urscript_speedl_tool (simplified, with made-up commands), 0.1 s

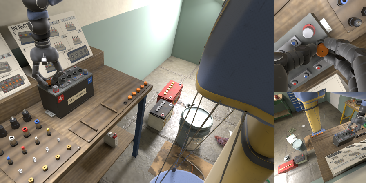R -368 544 747, -4 100 -1, -96 -4 -29, 11, tips 0 -17 176, 15 15 178, -15 18 178. Base. Camera 1565, 5 61 79, 100 -9 0

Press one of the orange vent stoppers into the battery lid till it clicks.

speedl(in_tool([0.000, -0.003, 0.035, 0.00, 0.00, 0.00]), a=5)
rq_move(255)
set_thumb([0.000, 0.000, 0.000])
set_index([0.000, 0.000, 0.000])
set_middle([0.000, 0.000, 0.000])
set_base([0.000, 0.000, 0.00])
